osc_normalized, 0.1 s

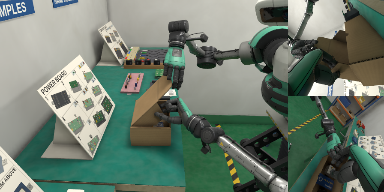R 460 -38 208, 13 -1 -99, -3 100 -1, 14, tips 15 32 124, 24 61 125, 6 62 125, -10 40 66, -22 39 60. L 523 55 134, 98 -18 -10, 14 94 -31, 0, tips 14 -41 122, 22 -54 124, 6 -56 124, -10 -43 56, -22 -41 51. Base. Camera 487 858 571, 10 -90 -42, -100 -9 -3

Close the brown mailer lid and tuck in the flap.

[-0.009, 0.000, -0.050, 0.002, -0.030, -0.009, 0.71, 0.000, 0.000, 0.000, 0.000, 0.000, 0.000, 0.000, 0.000, 0.000, 0.000, 0.000, 0.000, 0.000, 0.000, 0.000, 0.000, 0.000, 0.000, 0.000, 0.000, 0.000, 1.00, 0.000, 0.000, 0.000, 0.000, 0.000, 0.000, 0.000, 0.000, 0.000, 0.000, 0.000, 0.000, 0.000, 0.000, 0.000, 0.000, 0.000, 0.000]
